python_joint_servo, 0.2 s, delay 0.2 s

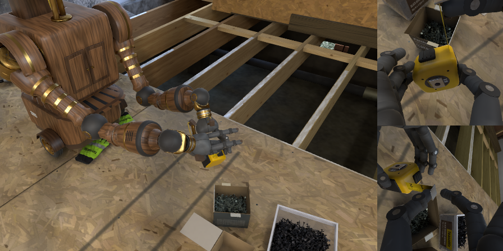R joints 49 -12 59 40 -78 -30, 759 63 266, 31 77 -55, 63 26 73, 12, tips 0 -22 146, 23 103 129, 0 8 147, -23 103 129. L joints 26 -5 90 20 -78 52, 712 105 182, 58 -41 -70, -64 -77 -7, 69, tips 0 37 148, 23 -62 146, 0 -50 148, -23 -51 148. Torso joints 16. Camera 1150 -630 1015, -47 62 -63, 80 60 -1
right.servo_j([0.850, -0.214, 1.022, 0.696, -1.355, -0.517])
right.gripper.move(0.012)
right.move_thumb(0.000, -0.022, 0.146)
right.move_index(0.023, 0.103, 0.129)
right.move_middle(0.000, 0.008, 0.147)
right.move_ring(-0.023, 0.103, 0.129)
left.servo_j([0.461, -0.091, 1.570, 0.345, -1.364, 0.908])
left.gripper.move(0.069)
left.move_thumb(0.000, 0.037, 0.148)
left.move_index(0.023, -0.062, 0.146)
left.move_middle(0.000, -0.050, 0.148)
left.move_ring(-0.023, -0.051, 0.148)
torso.move(0.016)

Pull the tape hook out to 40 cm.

right.servo_j([0.987, -0.210, 0.997, 0.666, -1.356, -0.402])
right.gripper.move(0.000)
right.move_thumb(0.000, -0.006, 0.140)
right.move_index(0.023, 0.097, 0.134)
right.move_middle(0.000, -0.010, 0.137)
right.move_ring(-0.023, 0.097, 0.134)
left.servo_j([0.467, -0.048, 1.567, 0.433, -1.375, 0.828])
left.gripper.move(0.054)
left.move_thumb(0.000, 0.012, 0.142)
left.move_middle(0.000, -0.029, 0.148)
left.move_ring(-0.023, -0.030, 0.147)
